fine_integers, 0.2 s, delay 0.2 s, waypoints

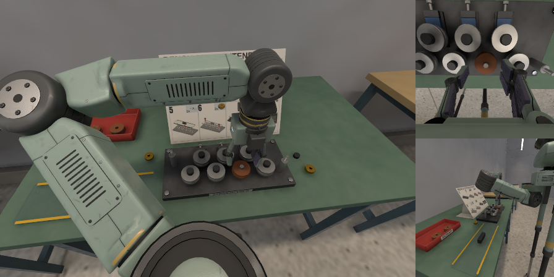R 493 -139 103, 0 0 -100, 0 -100 0, 62. Base. Head -7 49. Camera 234 -10 497, 66 -8 -75, -12 -99 0
49305,-13932,10255,-31408,-11,58,6212,0,0,0,-1203,8485

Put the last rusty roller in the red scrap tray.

49281,-14130,10055,-31391,149,41,6212,57,26,0,-1206,8484
